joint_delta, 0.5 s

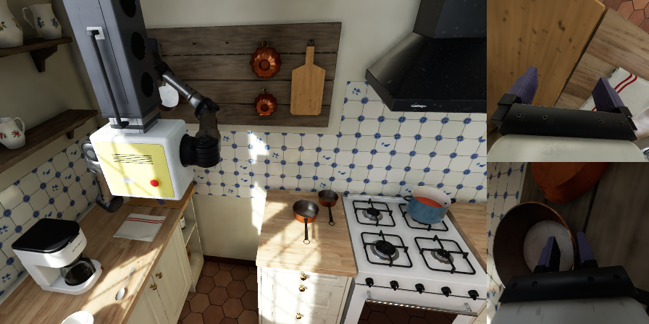R joints 91 -12 -53 67 46 -73 115, 612 221 777, 63 57 -52, 36 39 85, 32. L joints 4 19 -19 86 25 -79 119, 419 243 79, 6 -12 -99, -97 -24 -3, 94. Torso joints 719. Base. Camera -822 -553 1178, 83 17 -53, 17 -98 -5

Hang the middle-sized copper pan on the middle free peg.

R501527502651497405590500 B500500500
